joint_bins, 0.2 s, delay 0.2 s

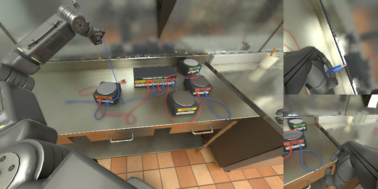R joints 117 80 -121 103 85 -36 57, 560 -358 209, 20 51 -84, 94 -34 2, 10, tips 14 24 91, 14 56 92, 5 37 62, -8 34 55, -18 33 50. L joints 100 76 -77 90 66 -65 152, 613 491 397, 94 -27 -21, -6 -72 69, 1, tips 15 -29 91, 16 -47 91, 5 -37 53, -8 -36 47, -19 -35 43. Torso joints 791. Base. Head 25 45. Camera 127 35 563, 64 30 -71, 42 -91 0

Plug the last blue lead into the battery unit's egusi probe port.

129 128 128 128 128 127 128 32 128 128 128 128 128 128 128 128 128 128 128 128 128 128 128 133 121 116 119 137 131 125 0 128 129 128 128 127 128 128 128 128 128 128 128 128 128 128 127 128 128 128 128 128
